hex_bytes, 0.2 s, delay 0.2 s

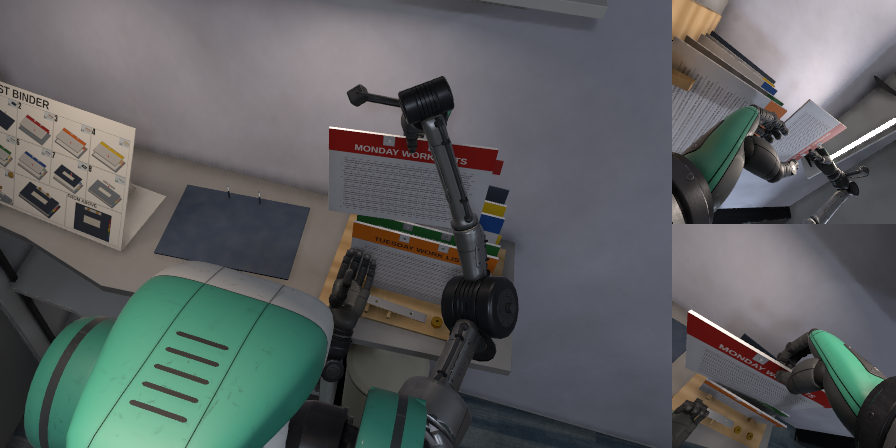R 171 746 798, 5 100 5, 21 -6 98, 0, tips 14 40 124, 24 54 125, 5 54 126, -10 43 56, -22 41 51. L 79 991 707, 17 -98 13, -19 -16 -97, 42, tips 15 -18 124, 21 -75 126, 4 -75 125, -12 -76 122, -27 -78 109. Base. Camera 2050, 4 77 63, 100 -5 0

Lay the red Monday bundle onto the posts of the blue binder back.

8F76AD7FA86779C865FFF800800800800800800800800800800800800800800800800800800800800800907800800800800800800800800800800800800800800800800800800
